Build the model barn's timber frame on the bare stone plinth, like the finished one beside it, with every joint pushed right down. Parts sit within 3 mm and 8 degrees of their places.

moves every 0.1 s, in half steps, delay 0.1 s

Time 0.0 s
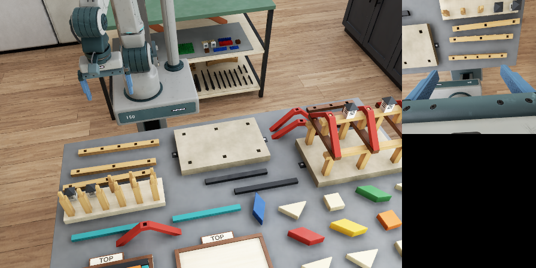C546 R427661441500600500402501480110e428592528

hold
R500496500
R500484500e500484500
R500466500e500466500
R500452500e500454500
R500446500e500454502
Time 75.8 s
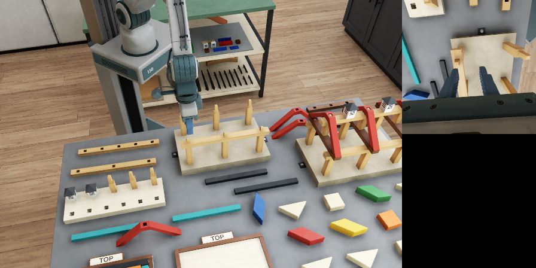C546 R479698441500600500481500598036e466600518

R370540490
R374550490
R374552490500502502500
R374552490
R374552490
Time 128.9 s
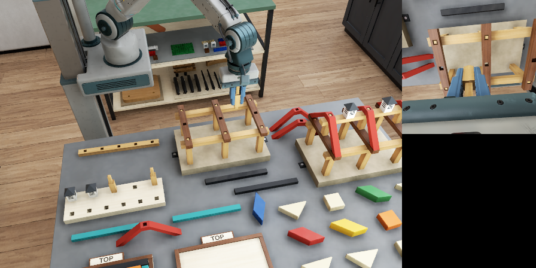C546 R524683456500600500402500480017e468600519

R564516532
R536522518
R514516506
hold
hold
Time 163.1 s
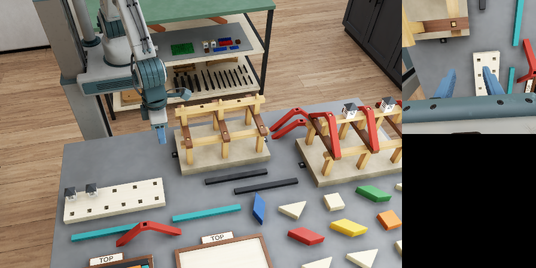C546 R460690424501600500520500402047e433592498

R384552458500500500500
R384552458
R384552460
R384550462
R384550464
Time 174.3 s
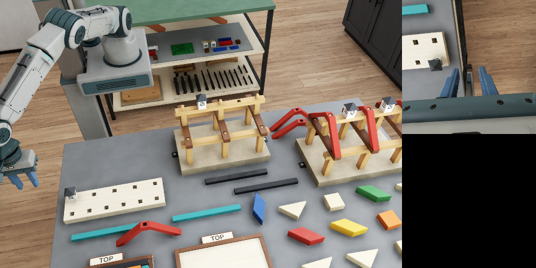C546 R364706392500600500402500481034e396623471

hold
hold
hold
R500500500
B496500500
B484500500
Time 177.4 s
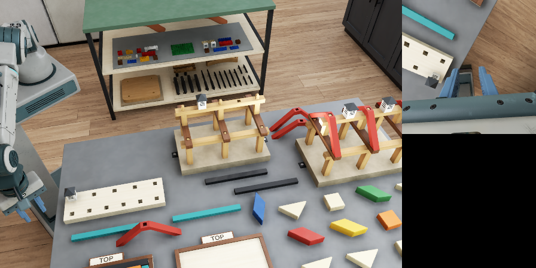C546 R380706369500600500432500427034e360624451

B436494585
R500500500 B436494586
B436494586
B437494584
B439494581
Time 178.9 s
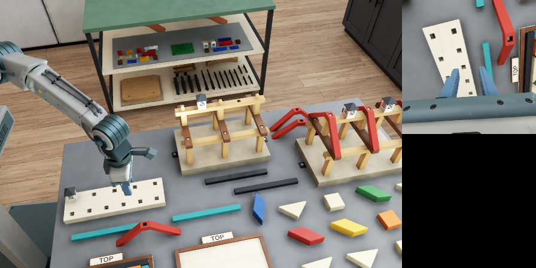C546 R440707391500600500509500400034e365624430

R498500500 B478499523
B483499516
R498498498 B488500512
B494500506
B496500502
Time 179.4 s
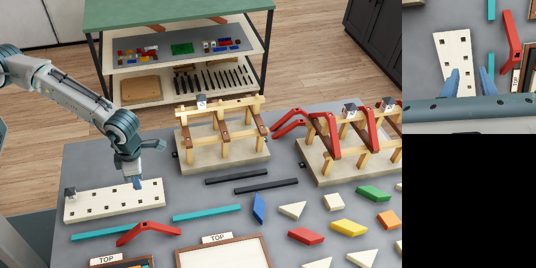C546 R445707395500600500519500402034e367624427

B487500501
B471500501
R502502496 B456500498
B448501492
B447501491
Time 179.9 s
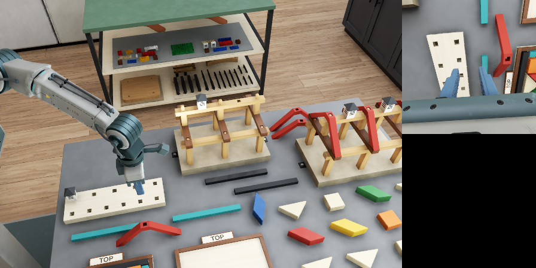C546 R448707388500600500521500402034e369624418

B455501492
B469501494
B486501495
hold
hold
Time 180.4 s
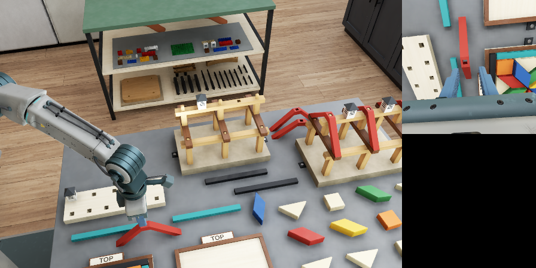C546 R452707365500600500519500402034e373624397

hold
hold
hold
hold
hold
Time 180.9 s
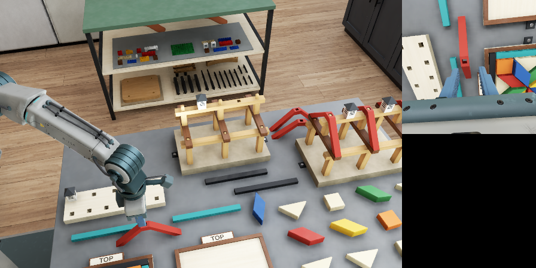C546 R452707366500600500519500402034e373624398

hold
hold
R500518504 B500500500
R500542510
R500568512500498500500
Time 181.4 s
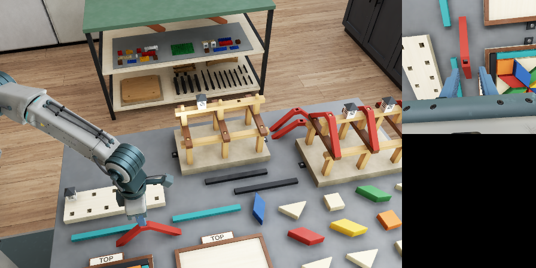C546 R452708367500600500519500402034e373624398

R502578512
R500566506
R500542502
R500518500
hold
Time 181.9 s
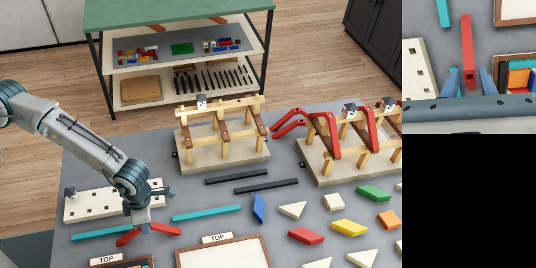C546 R452724369500600500520500402034e376631399

hold
R500498500502500500466
hold
R498500500500500500500
hold
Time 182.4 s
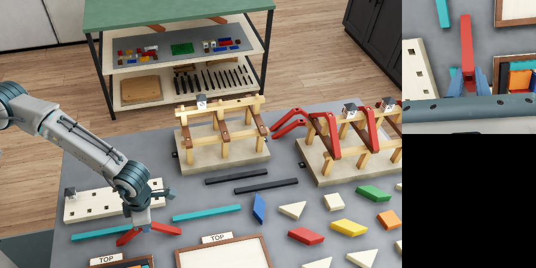C546 R452724369500600501520501402019e377632398

hold
hold
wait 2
R500500498
hold
hold
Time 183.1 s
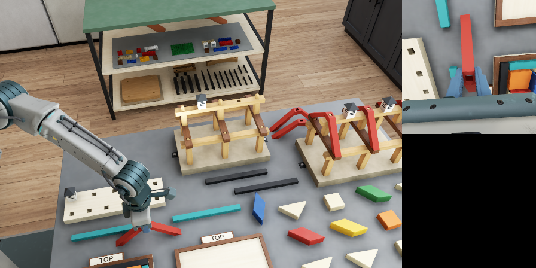C546 R452724369500600501520501402019e376631398

hold
R500484500
R500464500
R500434502
R494418508
R482424532
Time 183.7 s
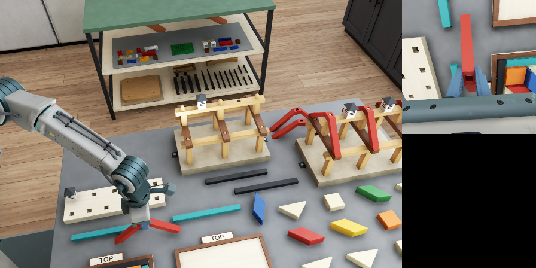C546 R452717369500600501520501402019e375628399

R466446558
R450464588
R438472604
R432474612
R434474612
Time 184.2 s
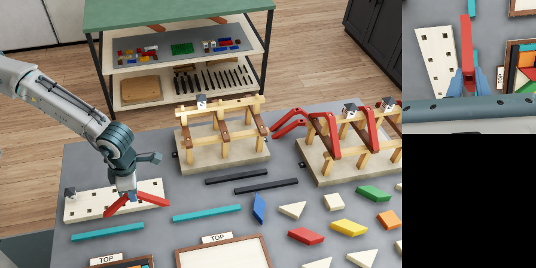C546 R442704385500600500520500402019e366609410

R436476608
R442478600
R456484574
R472488546
R488494520
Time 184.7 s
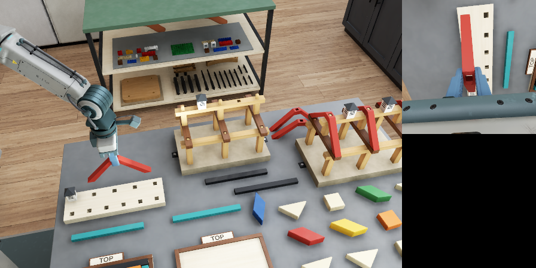C546 R427698411500600500520500402019e352595424

R496498508500498500500
hold
hold
B501500500
B509500500
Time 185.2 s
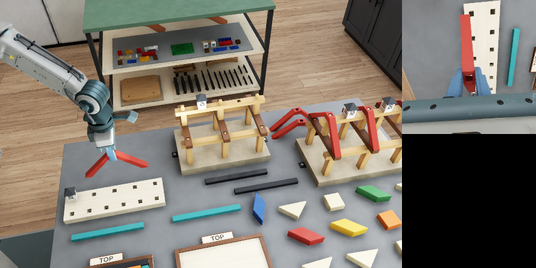C546 R425698414500600500521500402019e351594426

B524500500
B540500500
B551500500
B553500500
B547500500
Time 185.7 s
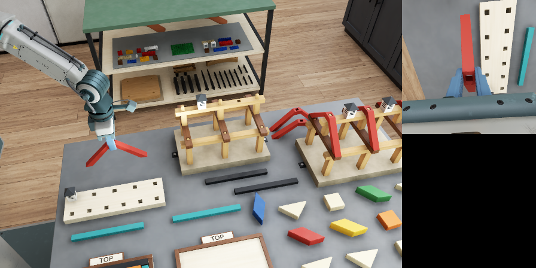C546 R422698427500600500521500402019e348594439

B534500500
B518500500
B506500498
B504500492
B509500484
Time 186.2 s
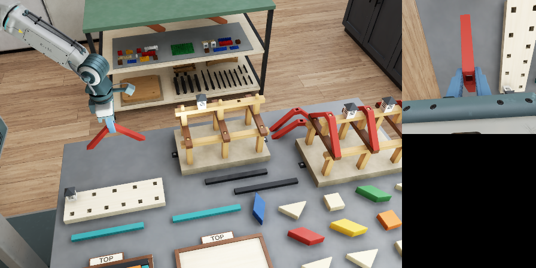C546 R419698442500600500521500402019e345594455

B517500476
R500500502 B522499469
B527499462
R500500498 B531499456
B536499452
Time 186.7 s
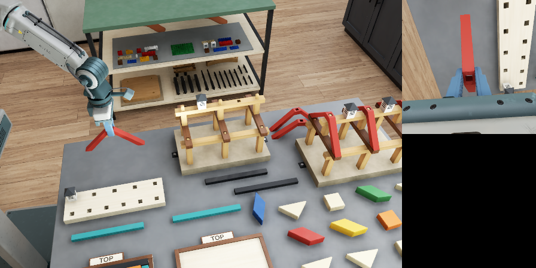C546 R419698438500600500512500401019e346594457

B541498445
B545498438
R500498498 B548497433
B551497430
R498500498500502500500 B554496425
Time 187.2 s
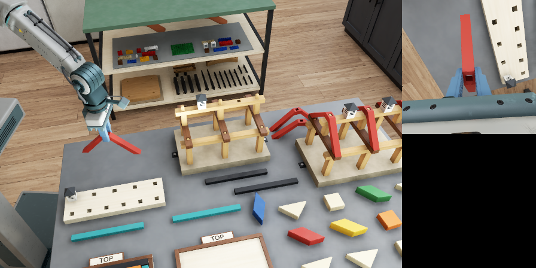C546 R417698433500600500492500400019e349594466

B557496422
R500500500 B560495418
B562495416
B563495413
B564494413
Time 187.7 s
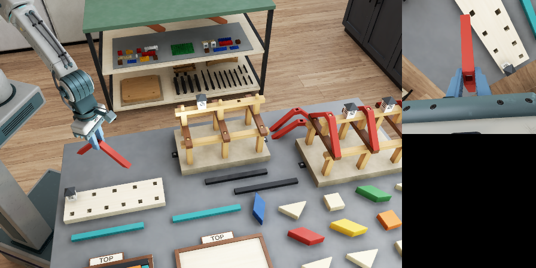C546 R411698424500600500463500407019e356594475

B565494412
B565494412
B564494414
B564494414
B563494416
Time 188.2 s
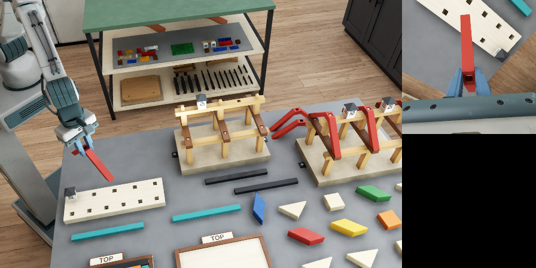C546 R403698418500600500436500423019e367594483

B562494418
B560495420
B557495424
B554495427
B552495430
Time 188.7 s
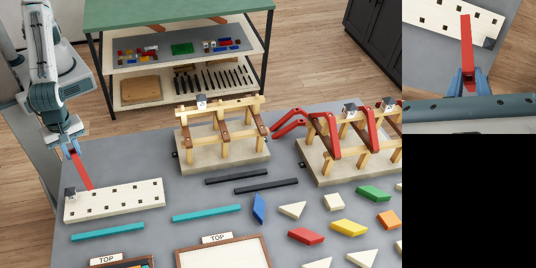C546 R395698414500600500416500446019e379594488

R500500500 B549496436
B545497443
B540497448
B536497453
B531498460
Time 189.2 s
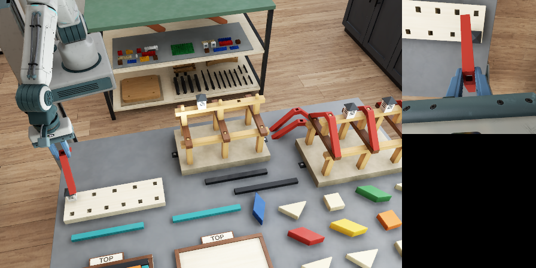C546 R387698413500600500405500468019e390594488

R502500500 B527498469
B522499476
B517499481
B512499488
R500498500500498500500 B507499492
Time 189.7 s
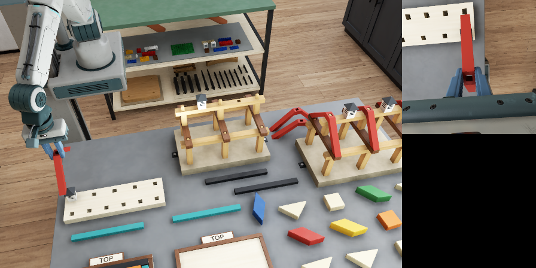C546 R383698413500600500402500479019e395594488

B505499497
B511499499
B526499499
B541499501
B553500508
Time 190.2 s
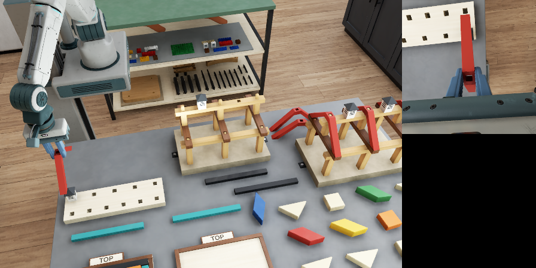C546 R385698414501600500402501482019e400594488

B560501511
B561501511
B557501509
B549501507
B537501507
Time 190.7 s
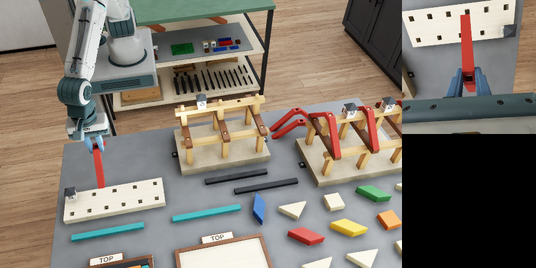C546 R415698419500600500402500481019e429594493

B521501506
hold
hold
hold
hold
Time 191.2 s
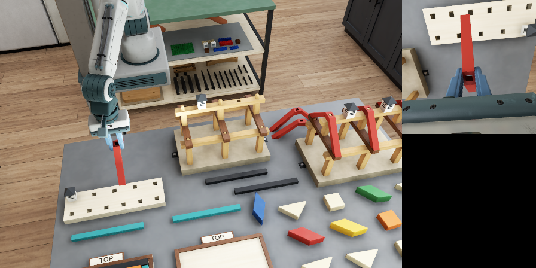C546 R427698421500600500402500480019e440594496

hold
hold
hold
hold
hold
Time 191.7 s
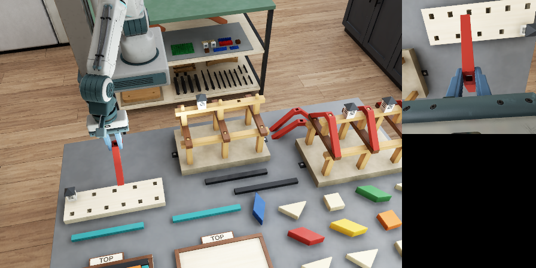C546 R426698421500600500402500480019e439594495

R512490508 B500500500
R530476518
R558456534
R580442550
R594430558
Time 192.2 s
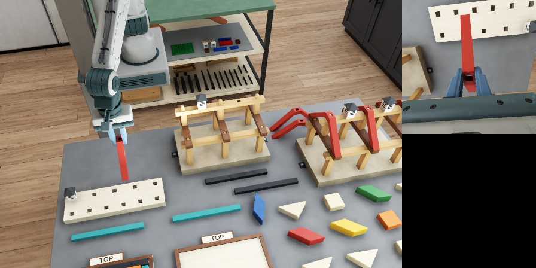C546 R432693425500600500402500481019e442590500

R598426560
R598424560
R600426560
R602432562
R600444560
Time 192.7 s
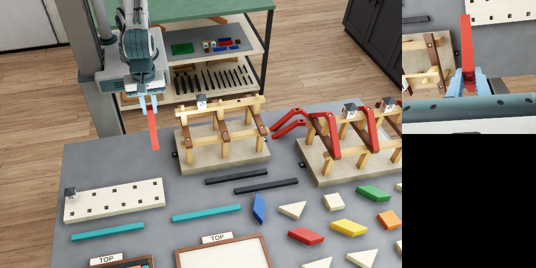C546 R457674440500600500402500480019e447579520

R586474552
R566506540
R538530524
R518538510
R504526502
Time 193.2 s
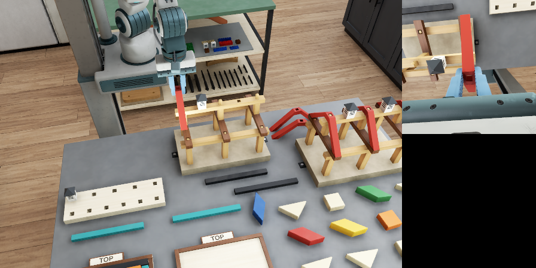C546 R476670452500600500402500480019e450577528

hold
R500500500
hold
R502502500
R504514496
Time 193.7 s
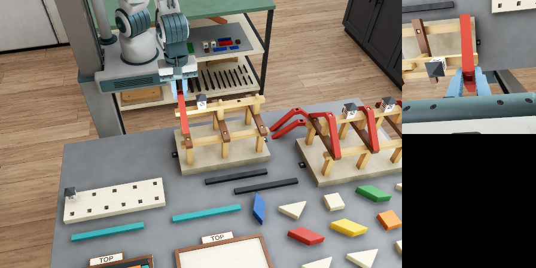C546 R477674452500600500402500480019e451577527

R506530494500500498500
R506540494
R504542496
R502538498
R500536500
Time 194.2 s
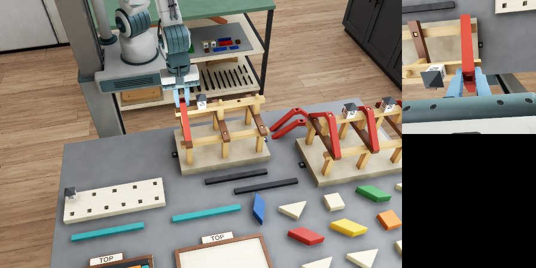C546 R478682451501600500402501480019e453579524

R500532500
R500532500
R500528500
hold
hold
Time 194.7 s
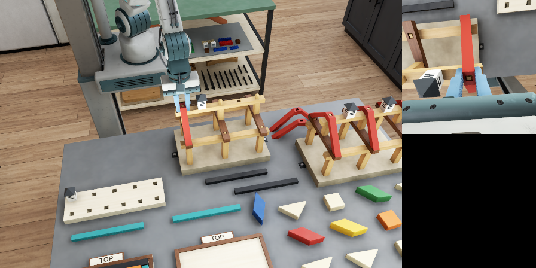C546 R478686451501600500402501480019e455581522

R500508502
R500500502
hold
R500500500502500500515
hold
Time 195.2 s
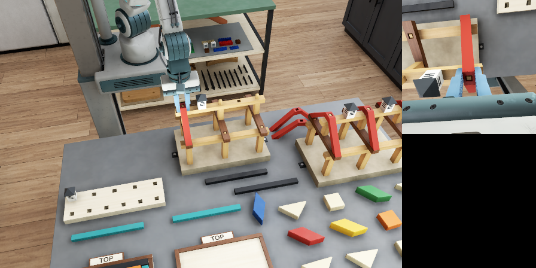C546 R478686451501600500402501480020e455581522

R500498500
hold
R500496502
R500484500
R500466500
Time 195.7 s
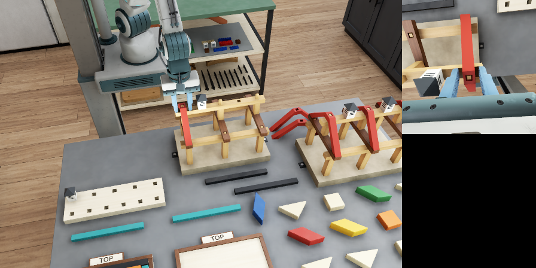C546 R478686451501600501402501480034e455581522

R500444500
R498430500500500500513
R488430494
R474442486
R448478470
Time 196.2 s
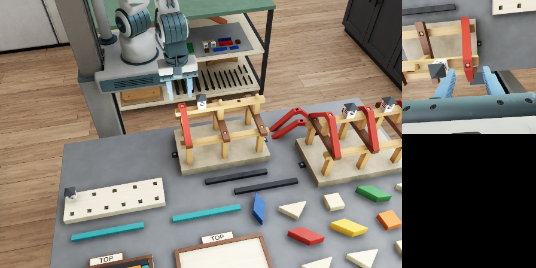C546 R477671450501600501402501480047e451578526

R424514458
R404544446
R396556442
R392560442
R392558442
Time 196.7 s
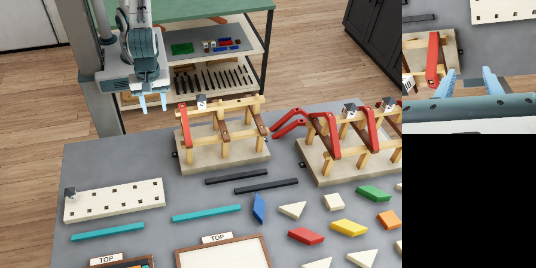C546 R455677438501600501402501480047e448580518

R392558442498500502500
R394558442
R394560442
R394560442e452548428
R392560442e446554430
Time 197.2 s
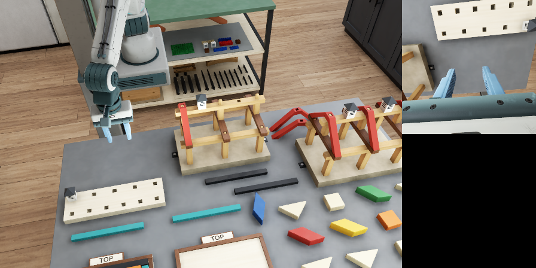C546 R428693423501600500402501480047e442590500

R392558442
R394558442
R396558442
R398556446
R406552450
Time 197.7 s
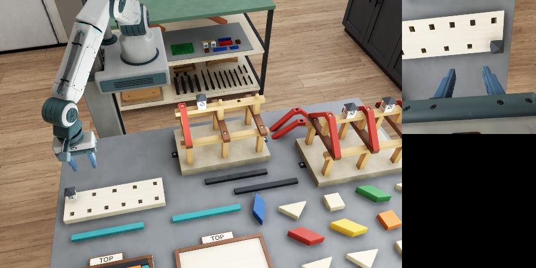C546 R400708408501600500402501480047e427606482

R430538462
R454526474
R480510488
hold
hold
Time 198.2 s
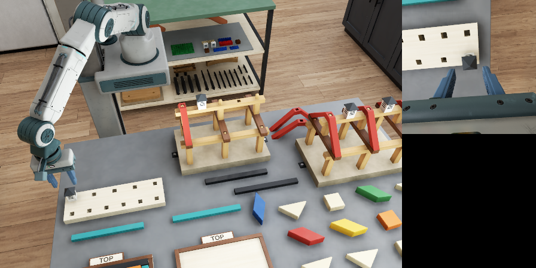C546 R387716400501600500402501480047e417620474

hold
R500500500
hold
R500510500
R498528498
R498552498
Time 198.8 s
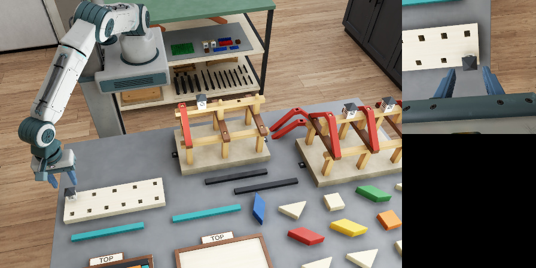C546 R387717400501600500402501480047e417620474

R498574498
R500574500
R502554500
R500528500
R500510500
